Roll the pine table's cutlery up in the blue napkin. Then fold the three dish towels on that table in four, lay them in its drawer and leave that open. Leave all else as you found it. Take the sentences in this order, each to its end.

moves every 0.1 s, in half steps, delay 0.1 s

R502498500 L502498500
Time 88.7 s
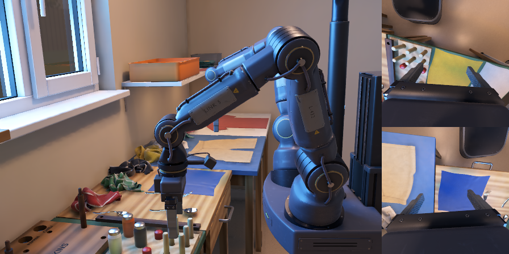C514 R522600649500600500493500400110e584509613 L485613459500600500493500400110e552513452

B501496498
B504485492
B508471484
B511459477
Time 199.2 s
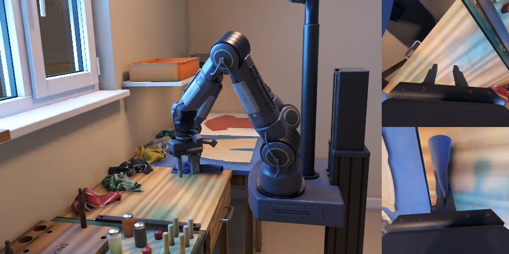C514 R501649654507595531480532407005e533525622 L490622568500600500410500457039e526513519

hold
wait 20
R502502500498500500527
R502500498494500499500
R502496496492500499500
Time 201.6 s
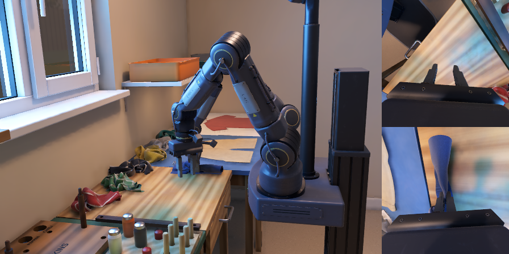C514 R501649654507595531480532407005e533525623 L490622568500600500410500457039e526513519

R504496498494500499500
R502498500
hold
hold
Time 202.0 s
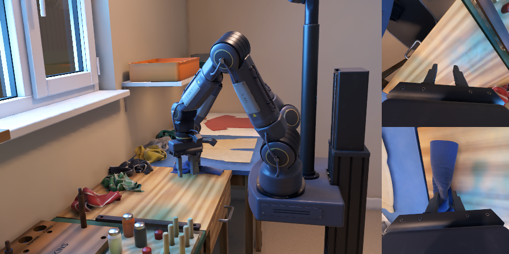C514 R501649654508596528480529406032e533525625 L490622568500600500410500457039e526513519

hold
hold
R502488496498500500503
R501478494496500502508
R501466490492500503500
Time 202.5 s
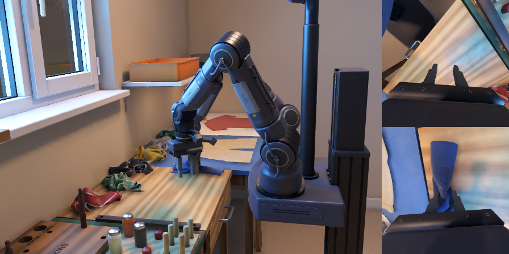C514 R501647653507596526480527406039e535523626 L490622568500600500410500457039e526513519

R503456490490500503500
R507450493488500503500
R511452495486500502500
R516452498484502500500
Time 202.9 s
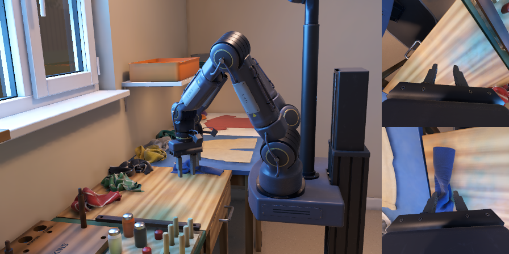C514 R502635652505599516479516404040e545516633 L490622568500600500410500457039e526513519

R520454500482502498500
R524456501480500496500
R526460501480500496500
R524470503484500496500
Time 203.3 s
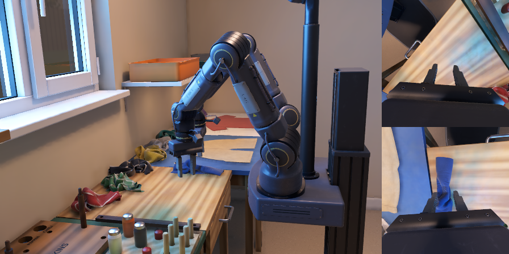C514 R506627652507600503479505402040e556511643 L490622568500600500410500457039e526513519

R518478502488500497500
R510488501
hold
hold
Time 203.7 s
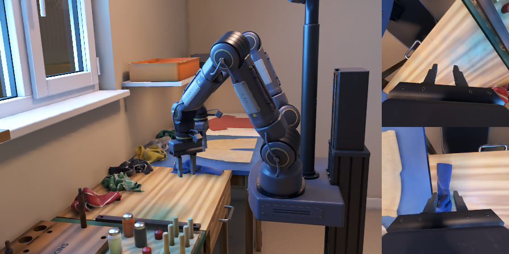C514 R509624652509600498479500402040e559511646 L490622568500600500410500457039e526513519

hold
R498498502498494500500
R492500503498484500504
R485500506498474498500
R481500510496468498506
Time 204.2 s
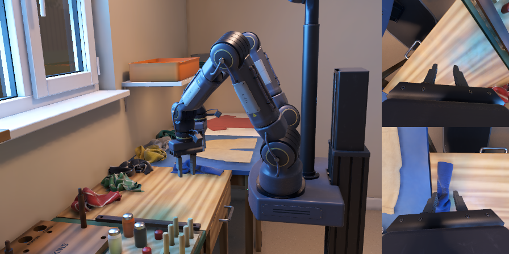C514 R507625653510599498490499400040e557512647 L490622568500600500410500457039e526513519

R477500510496466500500
R479500510496464500505
R479500508496464498500
R479502510494464497500
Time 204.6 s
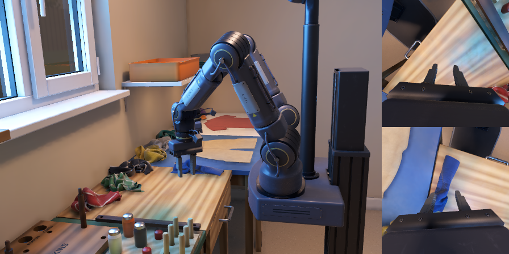C514 R501625655512599497517495402049e553514649 L490622568500600500410500457039e526513519

R479502510494464497500
R479502510494464499505
R479502508494464499500
R481502508494466497500
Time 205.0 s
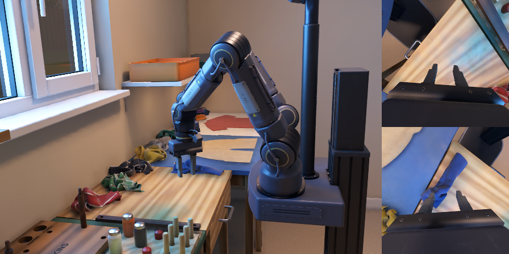C514 R496626657514599496543490410054e548518652 L490622568500600500410500457039e526513519

R481502508494466497500
R481502508494464497504
R481502508492464497500
R481504508492466499500
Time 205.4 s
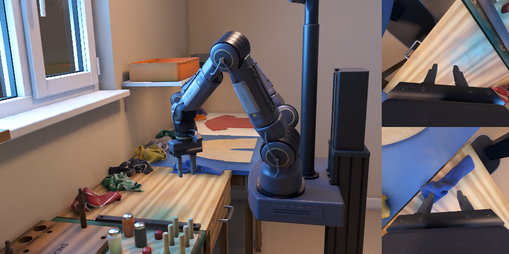C514 R492626659518598495565485426058e544521655 L490622568500600500410500457039e526513519

R481504508492466499500
R481502506492466497504
R481502506492466497500
R481504508492464497500
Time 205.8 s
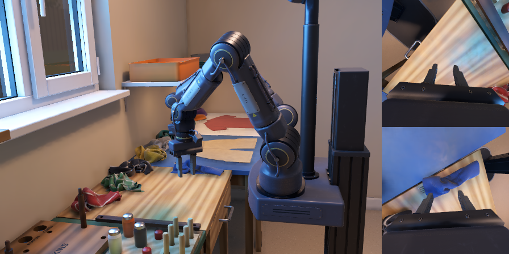C514 R487627661521598495582479446062e540526658 L490622568500600500410500457039e526513519

R481504506490466497500
R483506506490466497504
R483506506490466499500
R483506508490466499500
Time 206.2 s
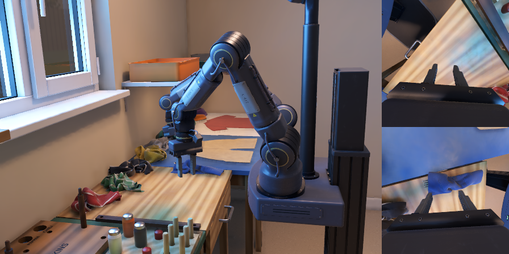C514 R483629663525597493592474471066e535531660 L490622568500600500410500457039e526513519

R483506506490466497500
R483506506488466497504
R483508506488466497500
R483508506488466497500
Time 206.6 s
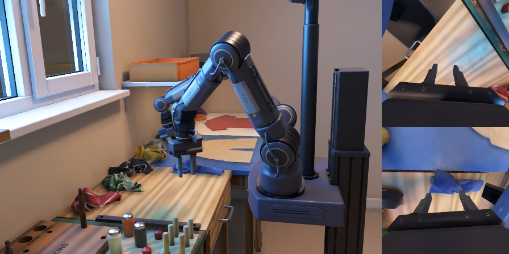C514 R479630664529595492596471498070e531537662 L490622568500600500410500457039e526513519

R483508504488468497500
R483510504486468496504
R485510504486466496500
R485510506486466496500
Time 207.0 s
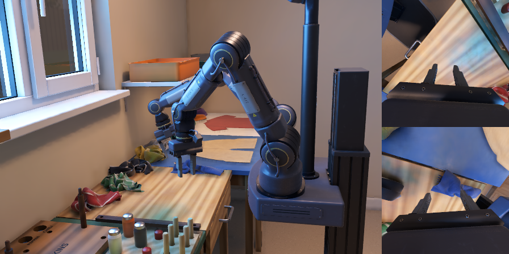C514 R475633666534593491592469525074e526545664 L490622568500600500410500457039e526513519

R483510504486468496500
R485512504486468496504
R485512504486470496500
R485512504484468496500
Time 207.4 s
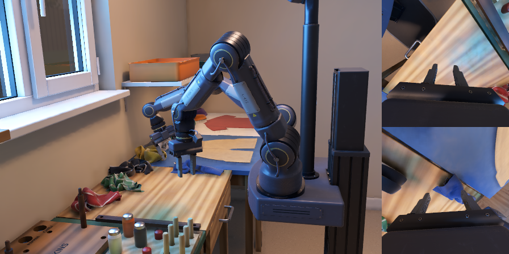C514 R472635667539591490582470550078e521553664 L490622568500600500410500457039e526513519

R485512504482468496500
R487510505484470496500
R490508503488476497500
R492506501490482497503
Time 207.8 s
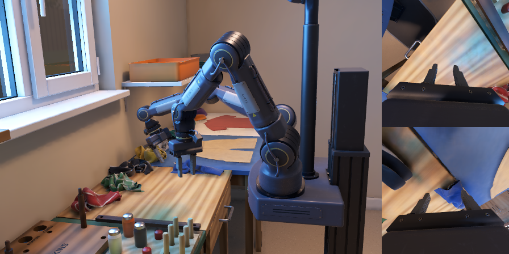C514 R468638668545589489567475570078e517563663 L490622568500600500410500457039e526513519

hold
R502500500498498500500
hold
hold
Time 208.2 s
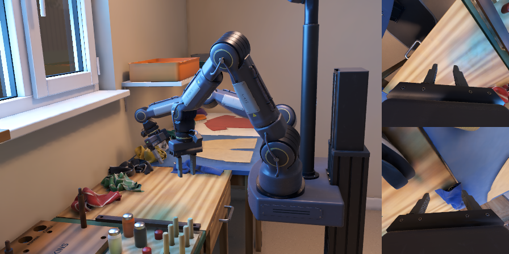C514 R468638668546588488564477573081e516566663 L490622568500600500410500457039e526513519

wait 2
R504500496502498504492
R507500491503498510500
R509500487504498517500
R512502485504496521492
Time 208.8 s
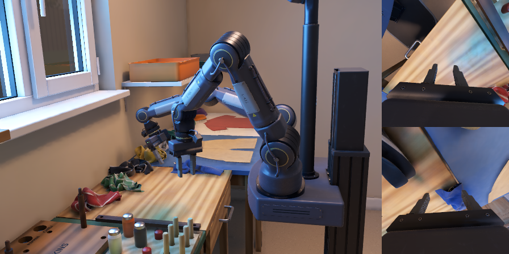C514 R468639667541590490565479573073e519559664 L490622568500600500410500457039e526513519

R514506483503496525492e533438510
R514508485503496525492e532444505
R514510485506496523492
R511510487506496523492
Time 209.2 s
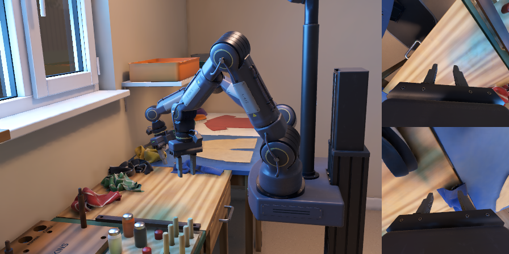C514 R471641663524597495565488575057e526546666 L490622568500600500410500457039e526513519

R511512487506496523492
R513514491506496523492
R513518491504496523492
R513522493504496521492
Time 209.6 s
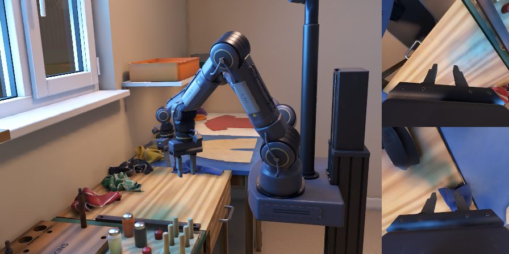C514 R473644661509600499564496576041e532539667 L490622568500600500410500457039e526513519

R509524495502498514492
R502526496501498506492
R502522498502498502495
R502516500500500500500
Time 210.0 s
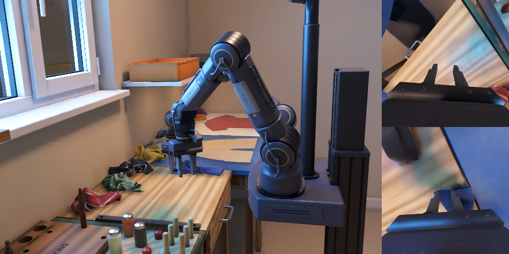C514 R474650660500600500563500578028e532538667 L490622568500600500410500457039e526513519

R502508500
hold
hold
hold
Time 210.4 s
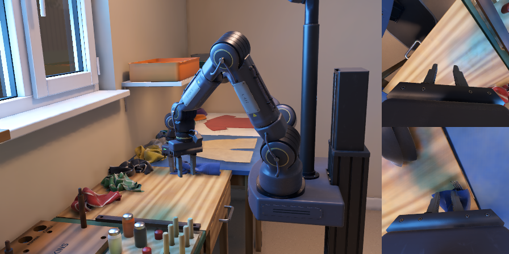C514 R474651660500600500563500578028e532539667 L490622568500600500410500457039e526513519

hold
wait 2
R502504500
R502504500500500500495
hold
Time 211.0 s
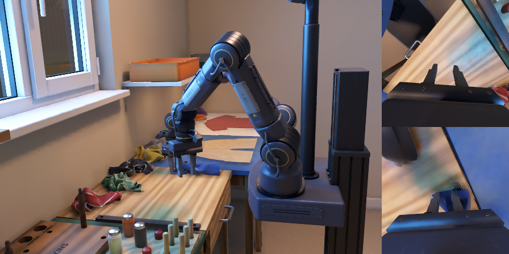C514 R474649661500600501563499577028e532539667 L490622568500600500410500457039e526513519

R502506498
R504500498 L502498500
hold
hold
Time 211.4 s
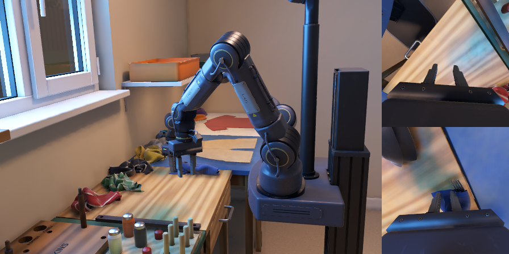C514 R474651660500600501563499578023e532539667 L490622568500600500410500457039e526513519

R502502498498500500495
hold
R502502498500500500491
R502502498500500500491
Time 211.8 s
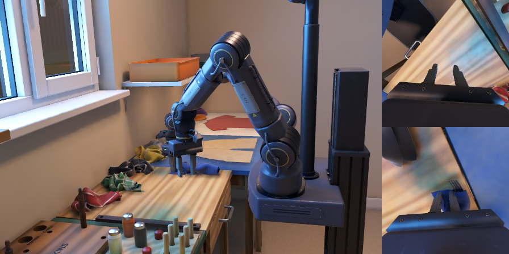C514 R474651660500600501563499578011e532539667 L490622568500600500410500457039e526513519

R500502498500500500504
hold
hold
hold
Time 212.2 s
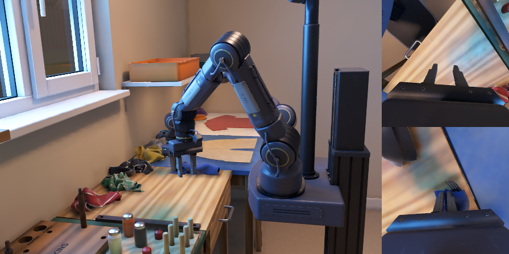C514 R474651660500600501563499578012e532539666 L490622568500600500410500457039e526513519

R502502500498500500494
R502502500498500500494
R502502498500500500494
hold
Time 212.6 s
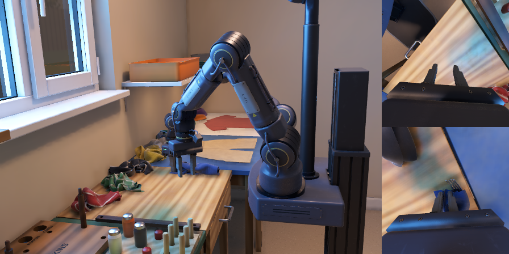C514 R474651660500600501563499578012e532539667 L490622568500600500410500457039e526513519

hold
hold
R502504500
hold
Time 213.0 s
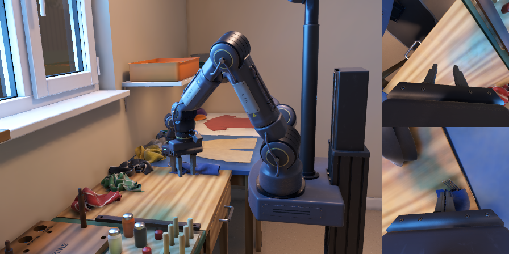C514 R474651660500600501563499578003e532539666 L490622568500600500410500457039e526513519

R504502500
hold
hold
hold
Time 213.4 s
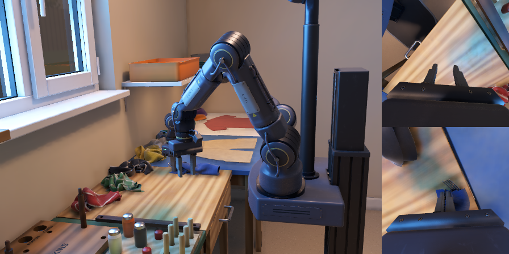C514 R474651660500600501563499578003e532539667 L490622568500600500410500457039e526513519

hold
hold
hold
R502504500
hold
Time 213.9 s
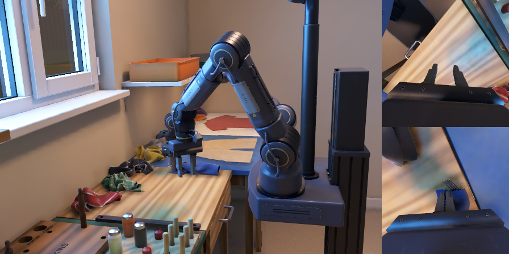C514 R474651660500600501563499578003e532539667 L490622568500600500410500457039e526513519

hold
R502502500
hold
hold
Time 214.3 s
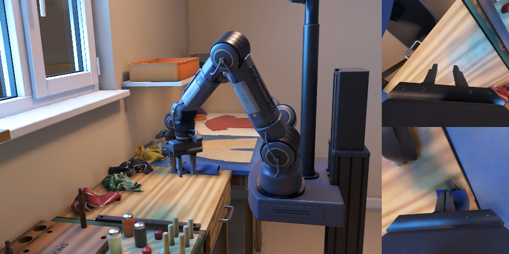C514 R474651660500600501563499578003e532539667 L490622568500600500410500457039e526513519

hold
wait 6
R504504500
hold
R502502500
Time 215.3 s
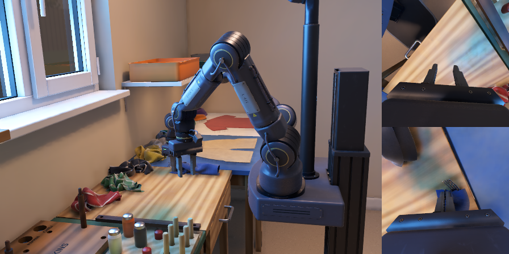C514 R474651660500600501563499578003e532539667 L490622568500600500410500457039e526513519

hold
hold
hold
hold
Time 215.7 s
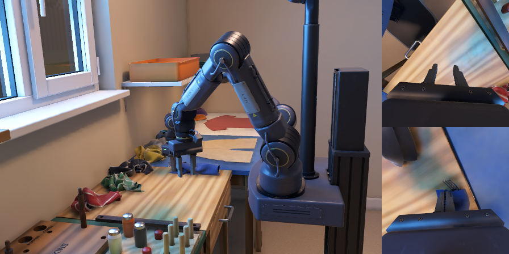C514 R474651660500600501563499578003e532539667 L490622568500600500410500457039e526513519

hold
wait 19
R502494500
R502488498498502500500
R500480498
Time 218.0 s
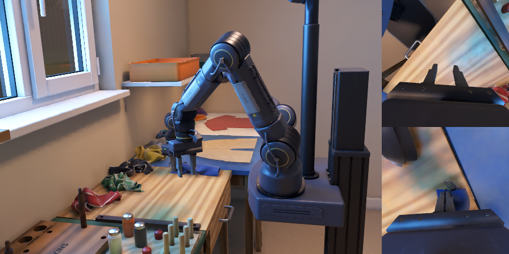C514 R474650660500600500563500577002e532538667 L490622568500600500410500457039e526513519

R500472500
R500468502
R501468506
R501470510
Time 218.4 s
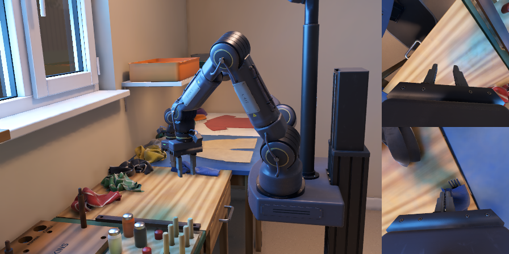C514 R474644661500600500564500577002e535536667 L490622568500600500410500457039e526513519

R500472514
R503478512498500500500
R503486510
R503492506
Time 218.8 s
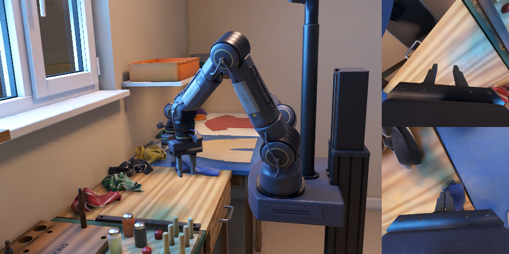C514 R474639664500600499564501577002e537534668 L490622568500600500410500457039e526513519

hold
hold
hold
hold
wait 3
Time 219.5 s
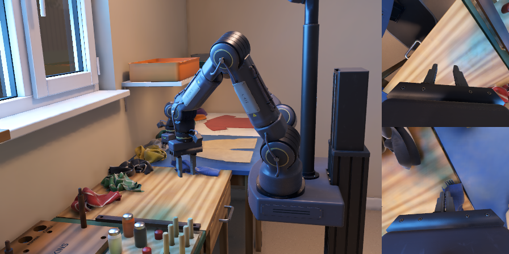C514 R474639664500600499564500577002e538534668 L490622568500600500410500457039e526513519

hold
hold
hold
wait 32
R502492504
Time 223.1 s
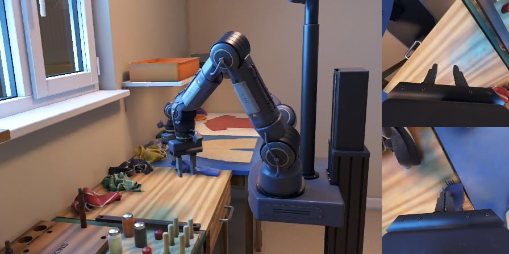C514 R474639664500600499564500577002e538534668 L490622568500600500410500457039e526513519

R503484508502502500500
R502474514502504502500
R504468519500506502500
R506470523500506500500
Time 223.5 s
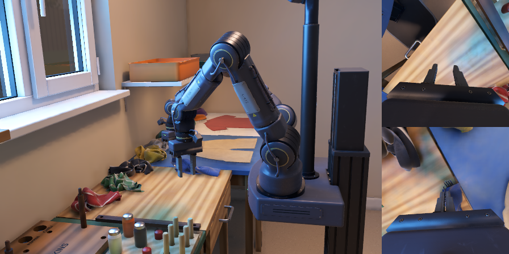C514 R475633668499600500566501575002e540532669 L490622568500600500410500457039e526513519

R507474527502506500500
R507480531502508500500
R508488533500510500500
R508496535500510500500
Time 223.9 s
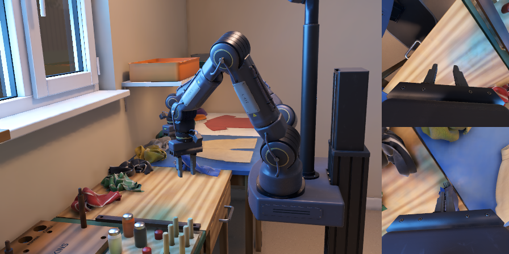C514 R476630674500600500570500571002e543530670 L490622568500600500410500457039e526513519

R510502537500510500500
R510506537500510500500
R510506535500510500500
R508508535500512500500
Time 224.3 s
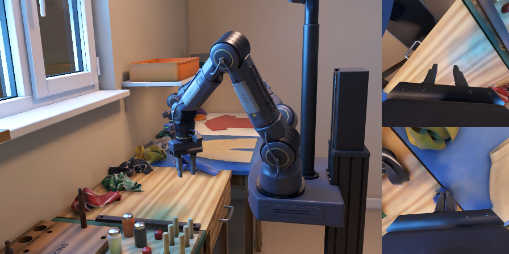C514 R478631682500600500575500566002e544531673 L490622568500600500410500457039e526513519

R508510535500512500500
R508514533500510500500
R509518529502510500500
R507520527502510500500
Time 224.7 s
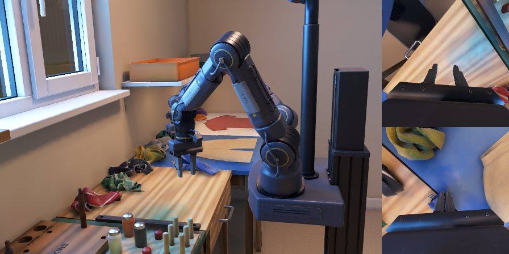C514 R479635689500600500581500559002e544534676 L490622568500600500410500457039e526513519

R507524527500510500500
R505526525500510502500
R506528521500510502500
R504522515500506500500
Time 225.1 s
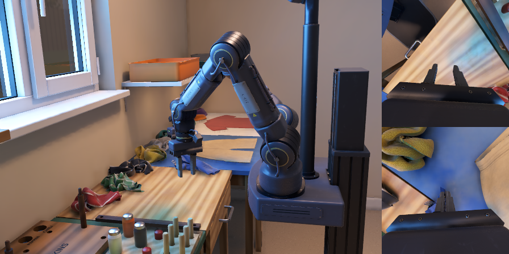C514 R480641695499600500585500553002e543537678 L490622568500600500410500457039e526513519

R503516510502504500500
hold
R502500500
R502498500
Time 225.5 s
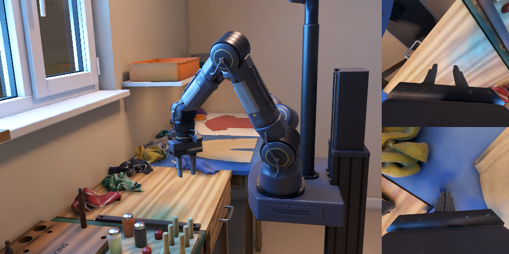C514 R481643696499600501586500551002e543538679 L490622568500600500410500457039e526513519

hold
L502500502500498500500
L506500517
L510500535500496500497
L516502558500492500500
L520504577500490500500
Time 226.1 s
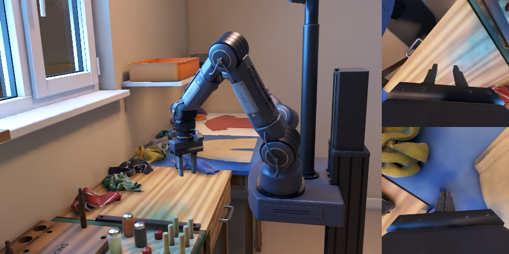C514 R481643696499600501586500551002e543538679 L491622574500600500411500454039e524514524

L521506583500490500500
L523510583500490500497
L523512583502492500500
L521514583502492500500
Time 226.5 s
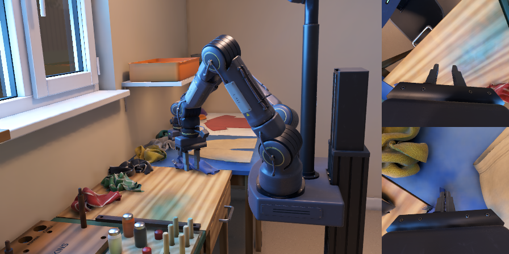C514 R481643696499600501586500551002e543538679 L496625592500600499415500448033e520517538

L521514581502492500500
L521514581500492500500
L521516583500492500500
L519518581502494500500
